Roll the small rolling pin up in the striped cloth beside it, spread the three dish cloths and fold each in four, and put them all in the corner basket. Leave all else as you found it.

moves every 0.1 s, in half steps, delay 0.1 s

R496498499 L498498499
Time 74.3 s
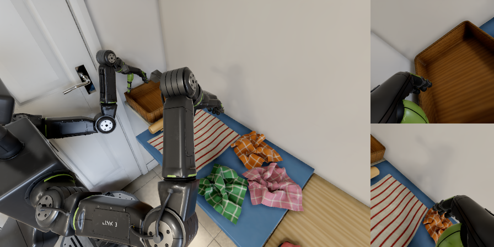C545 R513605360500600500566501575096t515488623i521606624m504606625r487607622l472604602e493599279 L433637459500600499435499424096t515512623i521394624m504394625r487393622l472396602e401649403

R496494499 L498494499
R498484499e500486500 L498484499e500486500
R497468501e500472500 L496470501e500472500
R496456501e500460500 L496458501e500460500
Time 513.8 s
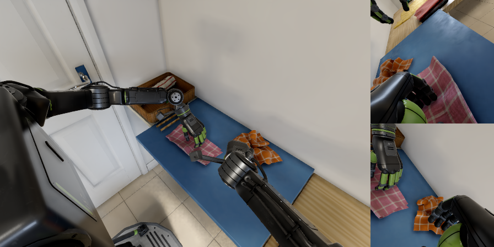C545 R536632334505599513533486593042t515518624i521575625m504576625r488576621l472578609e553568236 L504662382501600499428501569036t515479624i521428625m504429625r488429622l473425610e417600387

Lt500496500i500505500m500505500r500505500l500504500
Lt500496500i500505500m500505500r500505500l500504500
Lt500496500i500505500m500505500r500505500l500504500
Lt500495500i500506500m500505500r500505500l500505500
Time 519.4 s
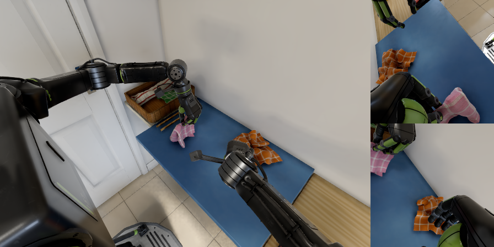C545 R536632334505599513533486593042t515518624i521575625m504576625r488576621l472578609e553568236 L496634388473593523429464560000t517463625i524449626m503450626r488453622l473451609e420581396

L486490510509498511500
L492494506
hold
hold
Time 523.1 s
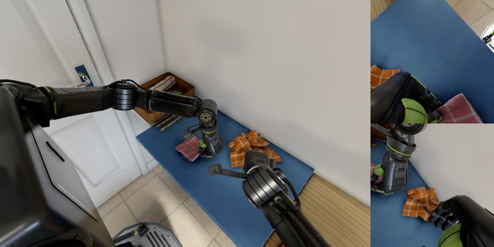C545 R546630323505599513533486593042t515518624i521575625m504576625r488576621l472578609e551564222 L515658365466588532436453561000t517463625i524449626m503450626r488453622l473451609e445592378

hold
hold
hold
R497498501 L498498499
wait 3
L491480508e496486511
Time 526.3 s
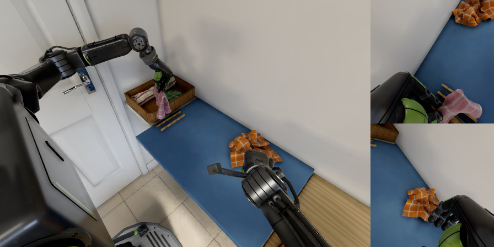C545 R546630323505599513533486593042t515518624i521575625m504576625r488576621l472578609e551564222 L469615423476597491410474465000t517463625i524449626m503450626r488453622l473451609e387573399

L446500558500472500500
L446500558500472500500
L446502556502472501500
L451514549499474502500e482492496
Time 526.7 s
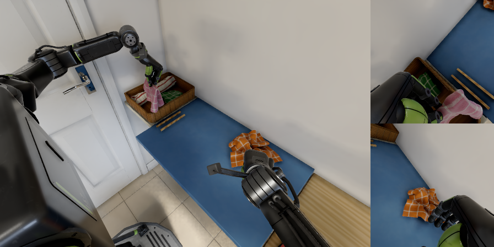C545 R546630323505599513533486593042t515518624i521575625m504576625r488576621l472578609e551564222 L458616435478597486419474447000t517463625i524449626m503450626r488453622l473451609e380571398

L458526539496478505500
L469542524496484507500
L479554508494488511500
L485548500495492509500
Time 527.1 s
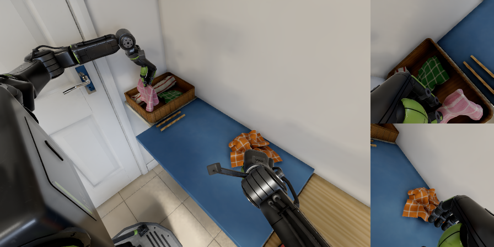C545 R546630324505599513533486593042t515518624i521575625m504576625r488576621l472578609e551564222 L450625441476595479428468438000t517463625i524449626m503450626r488453622l473451609e380572397

L490534499496494507500
L494518498
hold
hold
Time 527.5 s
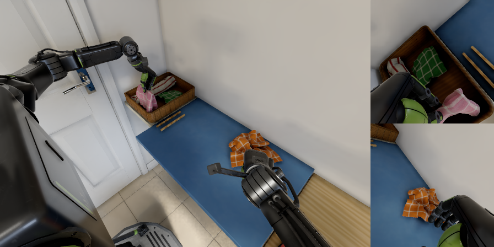C545 R546630324505599513533486593042t515518624i521575625m504576625r488576621l472578609e551564222 L449630441473593476431464437000t517463625i524449626m503450626r488453622l473451609e381574397

hold
hold
hold
L501496496
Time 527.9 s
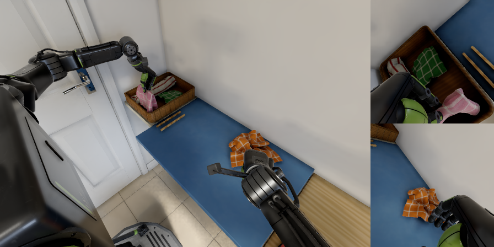C545 R546630323505599513533486593042t515518624i521575625m504576625r488576621l472578609e551564222 L449630441473593476431464437000t517463625i524449626m503450626r488453622l473451609e381574397

hold
hold
hold
hold
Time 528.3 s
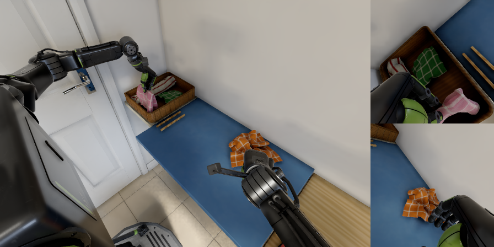C545 R546630323505599513533486593042t515518624i521575625m504576625r488576621l472578609e551564222 L449630441473593476431464437000t517463625i524449626m503450626r488453622l473451609e381574397

hold
hold
hold
L497504497498500499500
L496512494497500501500
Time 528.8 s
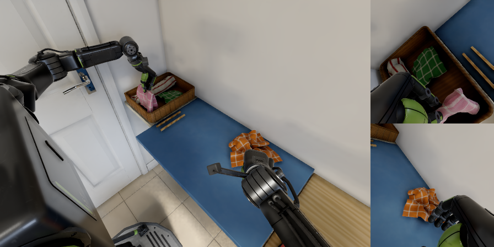C545 R546630324505599513533486593042t515518624i521575625m504576625r488576621l472578609e551564222 L449630441473593476431464437000t517463625i524449626m503450626r488453622l473451609e381574397

L496522492497500503500
L496526492497500503500
L503526499
L511522506499500502500
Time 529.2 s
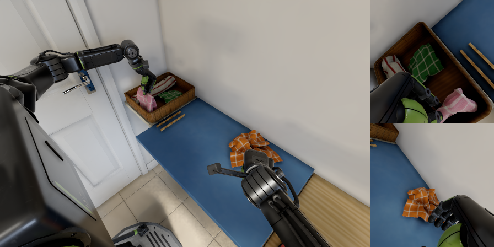C545 R546630324505599513533486593042t515518624i521575625m504576625r488576621l472578609e551564222 L448635440472592474432462438000t517463625i524449626m503450626r488453622l473451609e382576397

L515520511
L519518514
L518518516
L520516517
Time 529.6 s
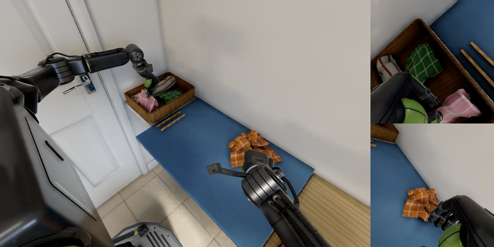C545 R546630324505599513533486593042t515518624i521575625m504576625r488576621l472578609e551564222 L452640443471592473432461438000t517463625i524449626m503450626r488453622l473451609e388579398

L520514517
L520514517
L520516517
L520514515
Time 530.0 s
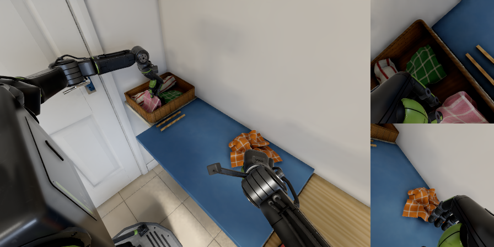C545 R546630324505599513533486593042t515518624i521575625m504576625r488576621l472578609e551564222 L456644447471592473432461438000t517463625i524449626m503450626r488453622l473451609e396581398

L520514515503500499500
L520514517
L520516517503500499500
L520516517503500499500
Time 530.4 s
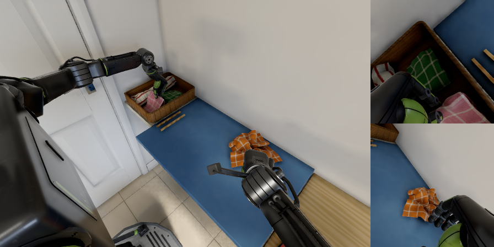C545 R546630323505599513533486593042t515518624i521575625m504576625r488576621l472578609e551564222 L460648451471592474432461438000t517463625i524449626m503450626r488453622l473451609e402582398

L517516514503500497500
L513514511503500497500
L508512507
L507508504503500499500
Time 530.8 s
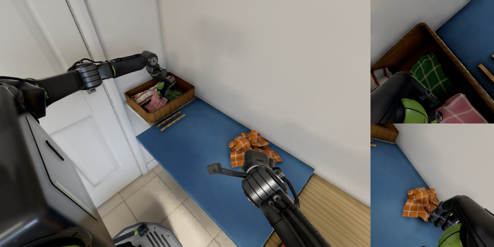C545 R546630323505599513533486593042t515518624i521575625m504576625r488576621l472578609e551564222 L464652454473593475431463438000t517463625i524449626m503450626r488453622l473451609e410583397

hold
L501500498
hold
hold
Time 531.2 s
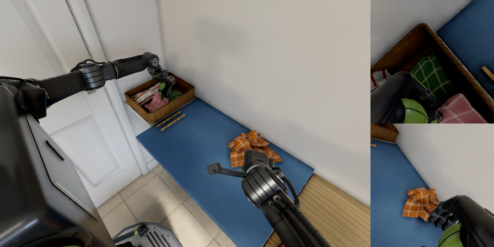C545 R546630323505599513533486593042t515518624i521575625m504576625r488576621l472578609e551564222 L465653455473593476431464437000t517463625i524449626m503450626r488453622l473451609e413584396

hold
hold
L499496497t500478492i496513495m501506497r500499500l499498501
L499496497501500498500t499492496i498500499m500495499r499491501l497489502
L501494498t498511499i499484500m500482500r499479502l498477502
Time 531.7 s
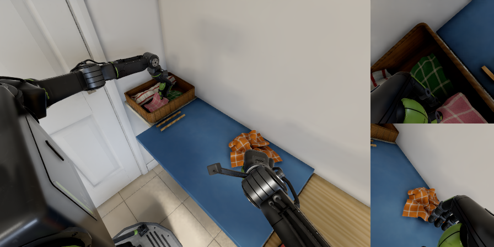C545 R546630323505599513533486593042t515518624i521575625m504576625r488576621l472578609e551564222 L465653455474593476431465437000t517463625i522448626m504448626r487450622l471448610e412584396

L500494500503500499500t498521500i499476500m500476501r500470501l500476500
L500494500503500497500t499524501i499476499m501483500r501480499
L499496497t500514500i499486499m501488499r501490498l501492499
L501496498503500499500t500504500i499496499m500495499r500497499l501494499
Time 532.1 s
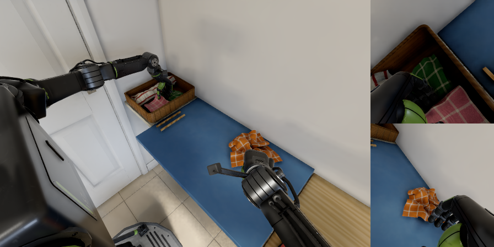C545 R546630323505599513533486593042t515518624i521575625m504576625r488576621l472578609e551564222 L466653456475594477430466437044t515484624i521423625m504426626r487424622l471424610e411584396

L500494500503500499500
L500494500503500497500r500499500
L501494498
L501496498501500498500
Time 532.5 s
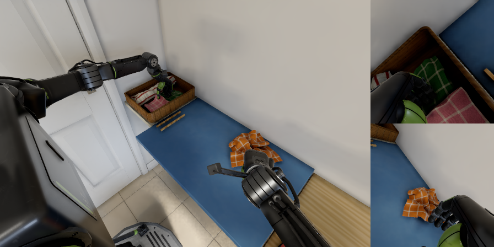C545 R546630323505599513533486593042t515518624i521575625m504576625r488576621l472578609e551564222 L466653456477595479430469436046t515484625i521423625m504423625r487422622l472420609e410584396

L501496498501500498500
L503494499503500499500
L501494498503500499500
hold
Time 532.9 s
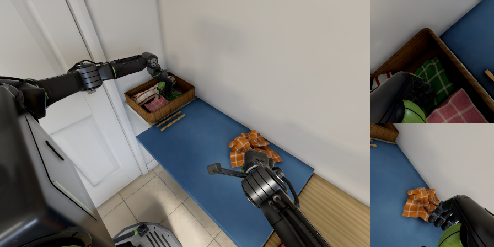C545 R546630323505599513533486593042t515518624i521575625m504576625r488576621l472578609e551564222 L467652456477595480429470436046t515484625i521423625m504423625r487422622l472420609e409584397

L499498497501500498500
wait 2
L499496497
hold
L499494497
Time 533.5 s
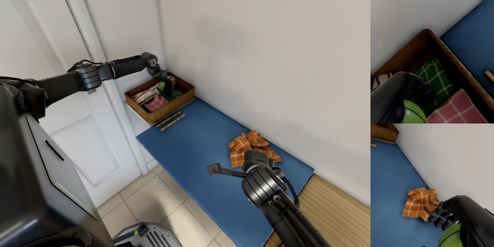C545 R546630323505599513533486593042t515518624i521575625m504576625r488576621l472578609e551564222 L467652456478596480429471436046t515484625i521423625m504423625r487422622l472420609e409584396

L501484498503500497500
L501472498506500494500e477488507
L498460499507500492500
L501450496509500490500
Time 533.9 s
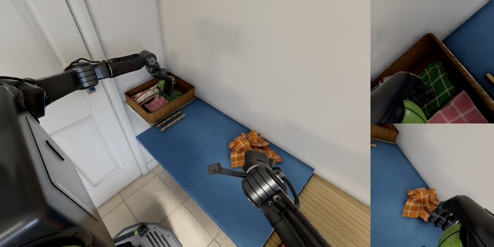C545 R546630323505599513533486593042t515518624i521575625m504576625r488576621l472578609e551564222 L467647457482597484428476435046t515484625i521423625m504423625r487422622l472420609e404582398

L505446491510502488500
L507448483508506488500
L508450482507508490500
L511450480507508492500
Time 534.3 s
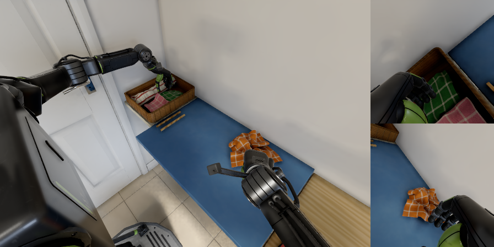C545 R546630323505599513533486593042t515518624i521575625m504576625r488576621l472578609e551564222 L469638455489599490425485436046t515484625i521423625m504423625r487422622l472420609e397580398

L510452482507506492500
L507458485507506492500
L504466487504504493500
L504474489502502494500
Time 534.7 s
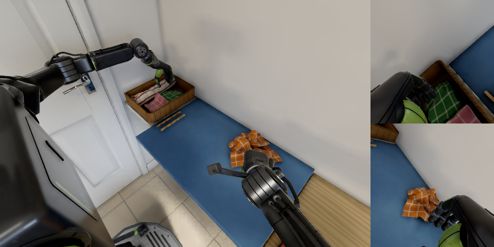C545 R546630323505599513533486593042t515518624i521575625m504576625r488576621l472578609e551564222 L471628453494600496421493439046t515484625i521423625m504423625r487422622l472420609e391578398

L502484494501502496500
hold
hold
hold
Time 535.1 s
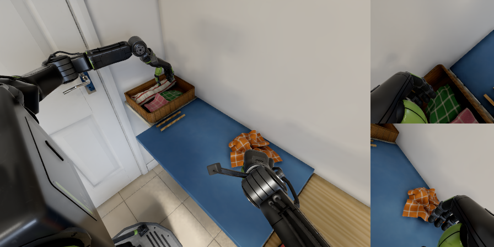C545 R546630323505599513533486593042t515518624i521575625m504576625r488576621l472578609e551564222 L471626452496600497420495440046t515484625i521423625m504423625r487422622l472420609e389577398

R500500500 L512496481503504499500t500495500i500504500m500505500r500505500l500505500
R502502501500498500500 L525496462504508495500
R501504503503496499500 L539494445504514493500t500499500i500501500m500501500
R503504503503496499500 L546492435505518491500t500494499i500502500m500501500e502502501
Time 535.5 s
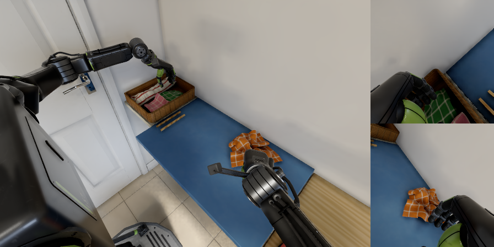C545 R546631324505599514532486594042t515518624i521575625m504576625r488576621l472578609e552565223 L476626446499600499417499444039t515480625i521426625m504427625r487427622l472425609e389578398

R504506506503496499500 L552492429506518489500t500499500i500499500
R504506506503496499500 L552492429506518489500t500494499i500503500m500503500
R503506505502496501500 L553492427504520489500t500501500i500501500m500501500
R503508505502496501500 L550494428504518489500
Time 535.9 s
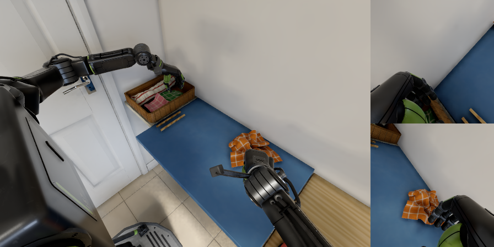C545 R547632326505599515529484594042t515518624i521575625m504576625r488576621l472578609e552566224 L488624431507600503410508457033t515476624i521428625m504428625r487427622l472425609e390579398

R503508505503496499500 L550496430506518489500
R502508507503494499500 L550502430506518489500
R503510509503494499500 L547512431504516489500
R503514511504494499500 L545522430501516490500
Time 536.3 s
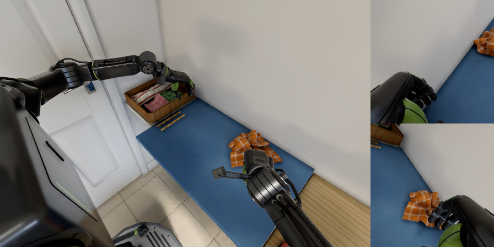C545 R548635328505598517525483595042t515518624i521575625m504576625r488576621l472578609e552567225 L500625416515599505406516469035t515478624i521428625m504428625r487427622l472425609e394584397

R502514513504494499500 L545528432501516490500
R502514513504494499500 L545530430501516490500e530526491
R502514513504492499500 L545528430501514490500
R503514511503492499500 L545526432504514489500
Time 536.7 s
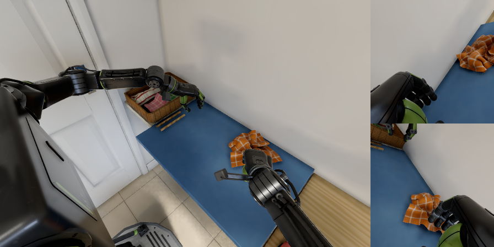C545 R549638331504598520521480596042t515518624i521575625m504576625r488576621l472578609e552568227 L509631404522597504405522479036t515478624i521428625m504428625r487427622l472425609e398588395

R503516511503494499500 L545528432504516489500
R500516513504494499500 L544526434501516490500
R502514513504494499500 L540524439501514490500
R503510511503494499500 L537522445501512492500
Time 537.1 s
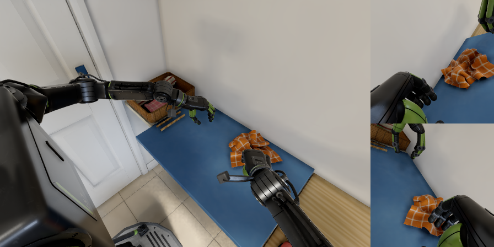C545 R550641334504597522516477596042t515518624i521575625m504576625r488576621l472578609e552570230 L519637390530595503405530490036t515478624i521428625m504428625r487427622l472425609e405595392

R501508509 L529518457502510494500
R500504506503498499500 L521512467502506494500
L508506482501504496500
hold
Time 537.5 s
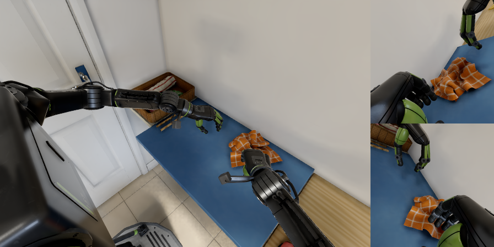C545 R550644336504597524513476596042t515518624i521575625m504576625r488576621l472578609e552571232 L526641381534594502406534496036t515478624i521428625m504428625r487427622l472425609e410600388

hold
L498498499
R497500501t500501500r500499500l500499500
R498502506497506501500t500505500i500498500m500499500
R498504512495512503500t500501500i500501500m500501500e501508523
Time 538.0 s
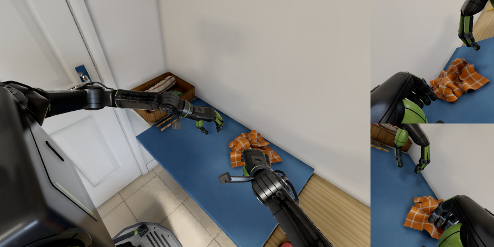C545 R550644336504597524514476596042t515519624i521575625m504576625r488576621l472577609e552572232 L526641381534594502406534497036t515478624i521428625m504428625r487427622l472425609e411600388

R498508520493520502500t500504500i500498500m500499500e499518529
R498510527492526504500t500498500i500500501e498522539
R497512528492528504500
R499510529491528503500
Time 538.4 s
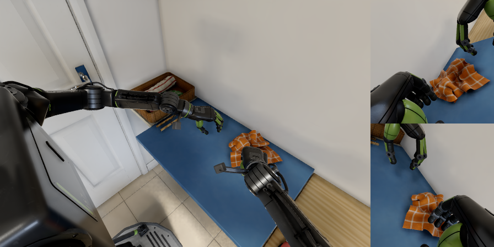C545 R550646340504598518530482594039t515521624i521575626m504575625r488575621l472577609e552576239 L526641381534594502406534497036t515478624i521428625m504428625r487427622l472425609e411601388

R497512528491528503500
R497512528491528503500
R497512528491528503500
R499512529491528503500
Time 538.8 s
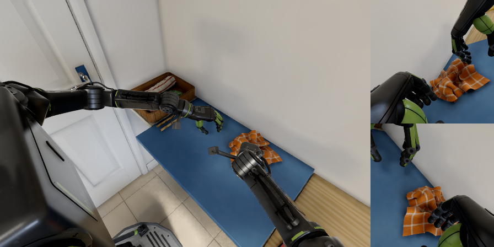C545 R550649346504599510549489587040t515519624i521575626m504574625r488575621l472577609e550580250 L526641381534594502406534497036t515478624i521428625m504428625r487427622l472425609e411601388

R500512527492528504500
R500512527492528504500
R500520525492524504500
R502526521494520504500
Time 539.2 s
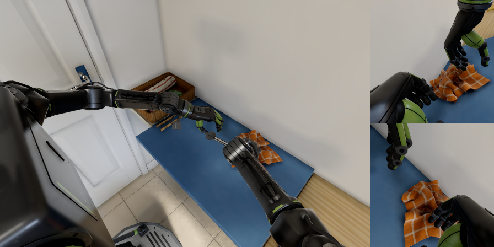C545 R551653352502600503566496575040t515519624i521575626m504574625r488575621l472577609e547584261 L526641381534594502406534497036t515478624i521428625m504428625r487427622l472425609e411601388

R501526515495516503500
R501520511497512503500
R501510504
R500502500500502500500
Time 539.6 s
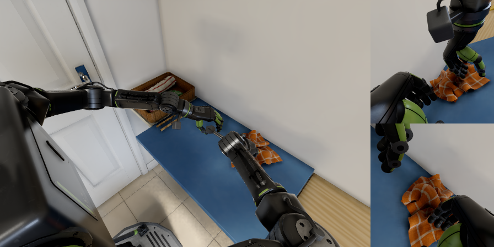C545 R551658356499600499574501568040t515519624i521575626m504574625r488575621l472577609e544586266 L525641381534594502406534497036t515478624i521428625m504428625r487427622l472425609e411601388

R499498497e501494504
hold
hold
hold
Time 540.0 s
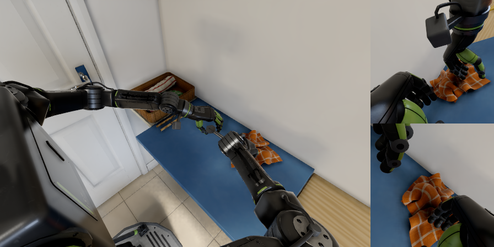C545 R551658356500600499574501567040t515519624i521575626m504574625r488575621l472577609e544586267 L525641381534594502406534497036t515478624i521428625m504428625r487427622l472425609e411601388

hold
R501498498
R501498496
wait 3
R501508498
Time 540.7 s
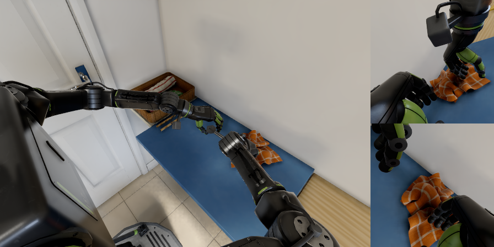C545 R551658355500600499574501567040t515519624i521575626m504574625r488575621l472577609e544586266 L525641381534594502406534497036t515478624i521428625m504428625r487427622l472425609e411601388

R501518498
R498522499
R498520499
R499512497
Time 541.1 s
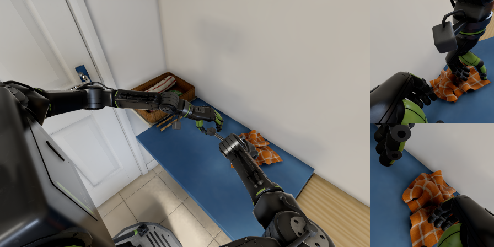C545 R551662355500600499574501567040t515519624i521575626m504574625r488575621l472577609e543587267 L525641381534594502406534497036t515478624i521428625m504428625r487427622l472425609e411601388

hold
Ri501501499
hold
R497504497t500505500i500495500m500495500r500496500l500494500
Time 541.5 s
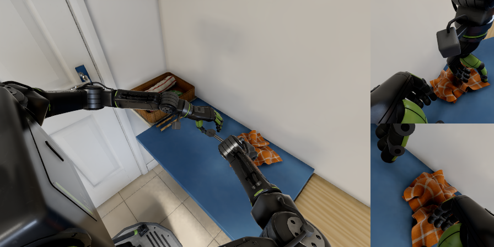C545 R551663356500600500574500567040t515519624i521574625m504574625r488575621l472577609e543588267 L525641381534594502406534497036t515478624i521428625m504428625r487427622l472425609e411601388

R497504497i500497500
Ri500497500r500496500l500494500
Rt500504500i500496500m500495500r500496500l500495500
Rr500496500l500495500
